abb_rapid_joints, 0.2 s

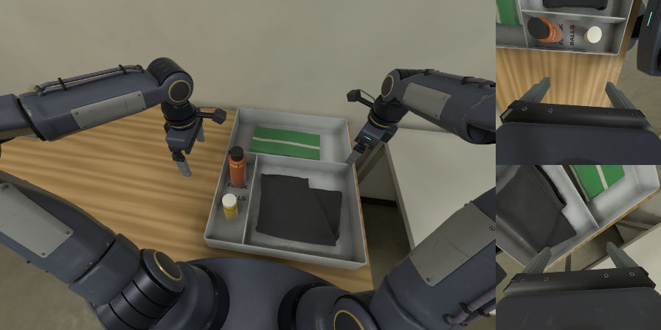R joints -15 25 -19 91 -14 59 -55, 503 -257 271, 10 0 -100, 85 -52 8, 110. L joints 50 28 79 108 -45 82 -49, 390 206 299, 0 0 -100, -100 4 0, 110. Torso joints 575. Base. Head 8 55. Camera 44 10 778, 57 8 -82, 14 -99 0
T_ROB_R: MoveAbsJ [-15.0,24.7,-19.3,91.4,-13.7,59.0,-55.1], vmax, fine, tool0;
T_ROB_R: g_MoveTo 109.5;
T_ROB_L: MoveAbsJ [50.0,28.2,79.2,107.8,-45.1,82.4,-49.1], vmax, fine, tool0;
T_ROB_L: g_MoveTo 109.5;
Set_torso [574.8];
Set_base [0.0,0.0,0.0];
Set_head [8.0,54.9];

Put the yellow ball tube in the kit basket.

T_ROB_R: MoveAbsJ [-15.0,24.7,-19.3,91.4,-13.7,59.1,-55.1], vmax, fine, tool0;
T_ROB_L: MoveAbsJ [50.0,29.2,77.9,102.0,-46.1,85.7,-53.8], vmax, fine, tool0;
Set_base [0.0,-0.2,0.0];
Set_head [7.8,55.0];
